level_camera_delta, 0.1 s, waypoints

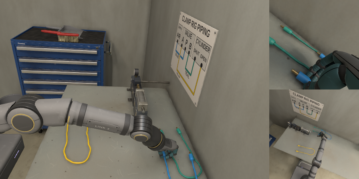R 162 557 524, 3 98 22, 99 -6 12, 6, tips 12 25 106, 20 46 106, 5 43 105. Base. Camera 571, 4 48 87, 100 -9 0

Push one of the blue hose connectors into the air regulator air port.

R501506501500500500496t501503498i500505500m500508500 B501500500
